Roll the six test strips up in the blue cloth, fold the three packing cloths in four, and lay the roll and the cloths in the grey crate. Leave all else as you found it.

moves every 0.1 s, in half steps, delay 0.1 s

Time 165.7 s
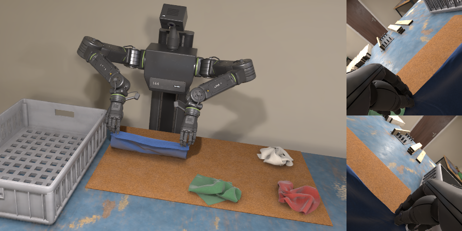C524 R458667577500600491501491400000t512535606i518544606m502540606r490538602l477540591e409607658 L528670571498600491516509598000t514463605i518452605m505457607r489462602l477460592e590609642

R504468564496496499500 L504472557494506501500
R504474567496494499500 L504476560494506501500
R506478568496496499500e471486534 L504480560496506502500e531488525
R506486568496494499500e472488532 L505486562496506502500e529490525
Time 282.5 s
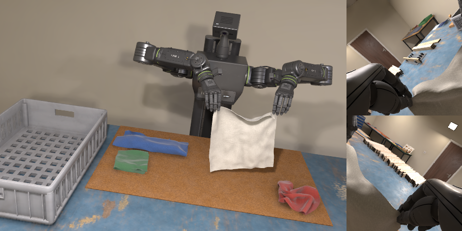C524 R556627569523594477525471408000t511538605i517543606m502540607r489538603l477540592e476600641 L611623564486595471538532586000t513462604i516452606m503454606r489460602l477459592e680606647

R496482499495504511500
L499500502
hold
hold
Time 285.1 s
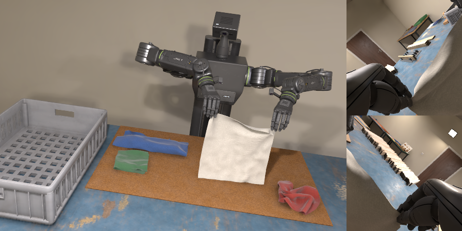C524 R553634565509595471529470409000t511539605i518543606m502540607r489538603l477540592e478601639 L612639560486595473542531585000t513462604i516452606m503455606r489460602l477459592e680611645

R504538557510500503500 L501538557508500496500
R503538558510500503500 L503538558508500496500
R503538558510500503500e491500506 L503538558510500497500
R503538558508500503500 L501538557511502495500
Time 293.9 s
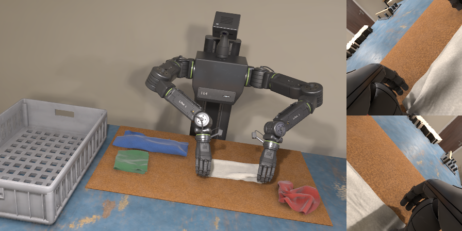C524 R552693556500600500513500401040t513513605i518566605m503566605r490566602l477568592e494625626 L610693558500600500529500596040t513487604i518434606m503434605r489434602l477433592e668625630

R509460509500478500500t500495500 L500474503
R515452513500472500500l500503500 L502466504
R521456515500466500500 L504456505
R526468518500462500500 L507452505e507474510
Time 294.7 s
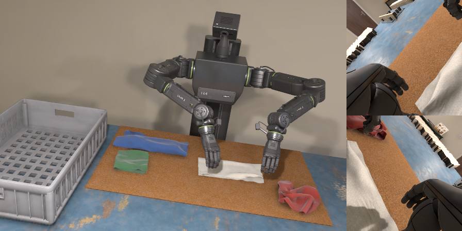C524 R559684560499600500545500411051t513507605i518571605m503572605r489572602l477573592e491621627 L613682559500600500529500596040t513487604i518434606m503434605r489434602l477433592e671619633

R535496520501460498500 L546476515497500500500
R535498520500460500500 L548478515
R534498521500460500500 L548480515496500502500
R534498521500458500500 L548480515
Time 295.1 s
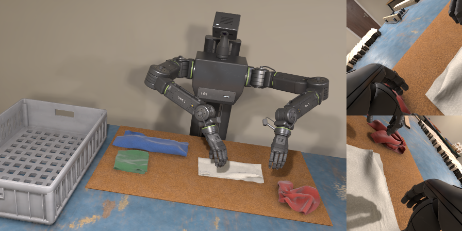C524 R565683563500600500565500424051t513507605i518571605m503572605r489572602l477573592e492623627 L620677560499600498529502596040t513487604i518434606m503434605r489434602l477433592e677619639

R532498520501458498500 L548480515497500500500
R532500520501458498500 L548478515497500500500
R532500520500460500500 L548478515496500499500
R532500520498460499500e526522491 L548480515
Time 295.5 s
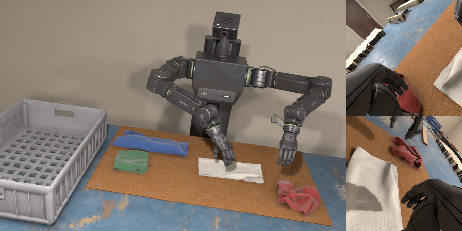C524 R571683566500600500582501443051t513507605i518571605m503572605r489572602l477573592e495627626 L629674562498600496529504596040t513487604i518434606m503434605r489434602l477433592e682620645

R532502520500460500500e530520492 L546480515497500500500
R531506519500458500500 L544480514497500500500
R528514520500458500500 L542482513
R525520520500460500500 L538484512497500500500
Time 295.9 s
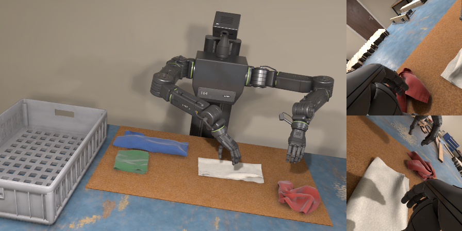C524 R577684569499600500593501464051t513507605i518571605m503572605r489572602l477573592e499631625 L637671564498600494529506596040t513487604i518434606m503434605r489434602l477433592e687620652

R522530518500464500500 L534486511
R518540515500470500500 L529486511497498500500
R512546511500480500500 L523488509
R505542506 L520490507
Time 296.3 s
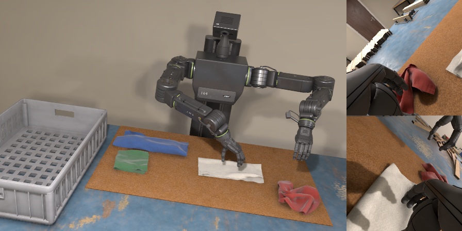C524 R581688572499600500599501486051t513507605i518571605m503572605r489572602l477573592e504637624 L644668566497600493529508596040t513487604i518434606m503434605r489434602l477433592e690622656

R499534504 L514492505
R498526503 L511492505
hold
hold
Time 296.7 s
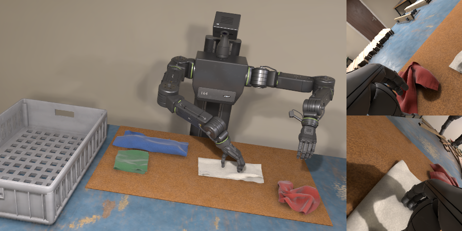C524 R582695573499600500600501490051t513507605i518571605m503572605r489572602l477573592e506641624 L647667567497600492528508596040t513487604i518434606m503434605r489434602l477433592e691622658

R499504502500500500500m500500501
Ri500501501
hold
L499500502499500502500
hold
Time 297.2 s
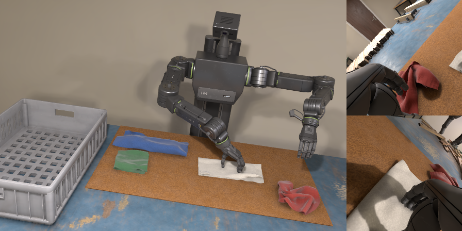C524 R582695573500600500600500490051t513507605i518571606m503571605r489572602l477573592e506641624 L647667567498600492528508596040t513487604i518434606m503434605r489434602l477433592e691622659

Rt500505500i500496500m500495500r500495500l500496500
hold
Ri500496500m500495500r500495500l500496500
Rt500505500i500496500m500495500r500495500l500496500
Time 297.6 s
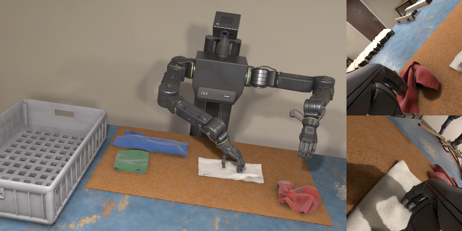C524 R582695573500600500600500490047t513509605i518569606m503569605r490568602l477570592e506642624 L648667567497600492528509596040t513487604i518434606m503434605r489434602l477433592e691622659

Ri500495500m500495500r500495500l500496500
Rt500504500m500495500r500495500l500496500
Rt500504500i500495500m500495500r500495500l500496500
Rt500505500i500495500m500495500r500495500l500496500
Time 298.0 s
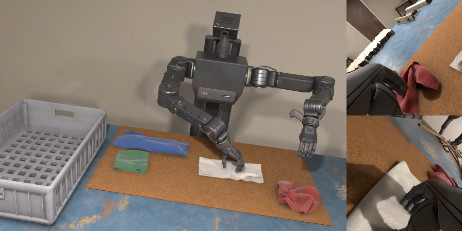C524 R582695573500600500600500490041t513512605i518567606m503565605r490562602l477565592e506642624 L647667567497600492528509596040t513487604i518434606m503434605r489434602l477433592e691622659

Ri500495500m500495500r500495500l500496500
Rt500505500i500494500m500495500r500495500l500496500
Rt500505500i500494500m500495500r500495500l500496500
Rt500506500i500493500m500494500r500495500l500495500
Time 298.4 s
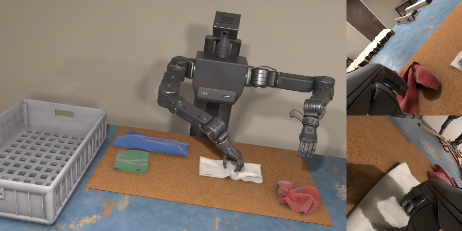C524 R582695573500600500600500490034t513515605i517564606m503561606r490556602l477560592e506642624 L647667567497600492528509596040t513487604i518434606m503434605r489434602l477433592e691622659

Rt500506500i500492500m500494500r500495500l500495500
Rt500507499i500492499m500494499r500495500l500494500
Rt500507500i500497499m500494500r500495500l500494500
Rt500506500i500498499m500495500r500495500l500494500
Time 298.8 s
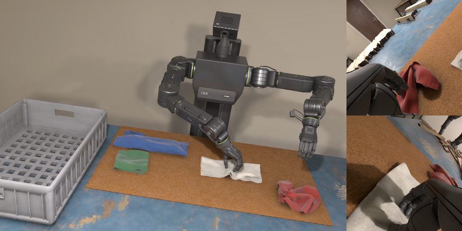C524 R582695573500600500600500490023t513521605i517560606m503554605r490549602l477553592e506641624 L647667567497600492528509596040t513487604i518434606m503434605r489434602l477433592e691622659

Rt500506500m500495500r500495500l500494500
Rt500507500m500494500r500495500l500494500
Rt500508499m500494499r500494500l500494500
Rt500503499m500494499r500494500l500494500
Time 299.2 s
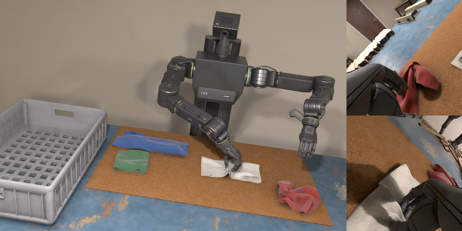C524 R582695573500600500600500490017t513524606i517559605m503549606r489544603l476546592e506641624 L647667567497600492528509596040t513487604i518434606m503434605r489434602l477433592e691622659

Rm500494500l500495499
hold
hold
Rt500511498i500497500m500499499r500507499l500508500
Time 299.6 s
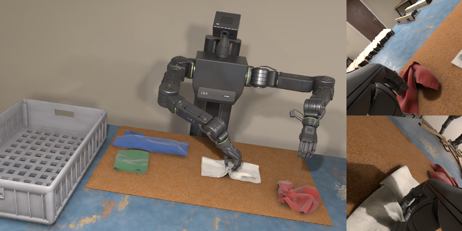C524 R582695573499600500600501491015t513523605i517558605m503544606r489539603l477540591e507641624 L647667567497600492528509596040t513487604i518434606m503434605r489434602l477433592e691622659

Rt501518495i500493499m500497498
Rt502522492i500491497m500496497r500505500
Ri500491498m500495498l500501500
Rt501514494
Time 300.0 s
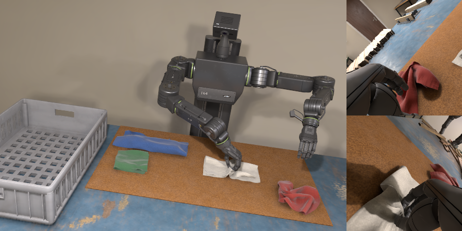C524 R582695573500600500600500490002t514534603i518554604m503544605r489546602l477547591e507641624 L647667567497600492528509596040t513487604i518434606m503434605r489434602l477433592e691622659

hold
Rm501495498r500499500
Rt500513495
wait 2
Ri500493498m501494498
R496496502t501519491i499489496m501492497
R496486502t501521490i499488496
R496472502r500499500l500499500e500482497
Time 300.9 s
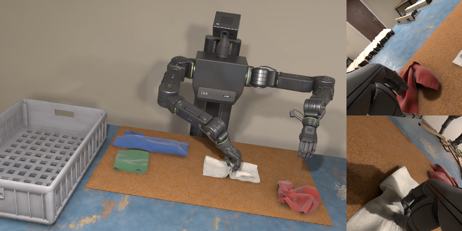C524 R582695572500600500600500490001t515535603i517553605m503544605r489545602l476546591e506641624 L647667567497600492528509596040t513487604i518434606m503434605r489434602l477433592e691622659

R498458503t501521490e497474498
R499452504i500488496m501490495e501472496
R499452504r500499500e500474497
R498456503l500499500 Le496490495
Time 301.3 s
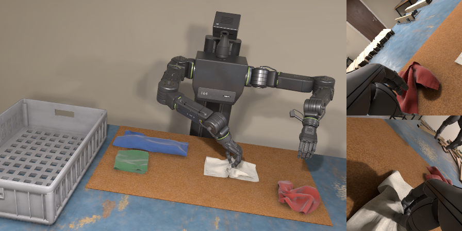C524 R582689573499600500600501490001t515536603i517553605m504545606r489544602l476546591e506638624 L647667567497600492528509596040t513487604i518434606m503434605r489434602l477433592e691622659

R498464503t501521489
R497470500
R499478502
R499486502
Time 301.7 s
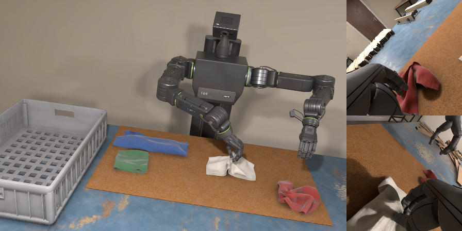C524 R582683573499600500600501490001t515536603i518553605m505545606r489543602l476545591e505634624 L647667567497600492528509596040t513487604i518434606m503434605r489434602l477433592e691621659

L499498502
hold
hold
R496486502
R496474502
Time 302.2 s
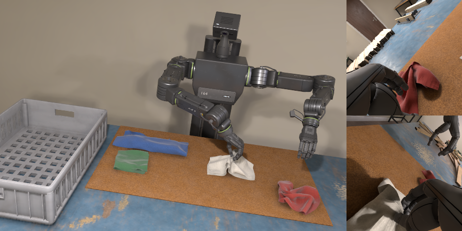C524 R582682573499600500600501490001t515536603i518553605m505545606r489543602l476545591e505633624 L647667567497600492528509596040t513487604i518434606m503434605r489434602l477433592e691621659

R497454500
R497438500
R497428500
R496424499
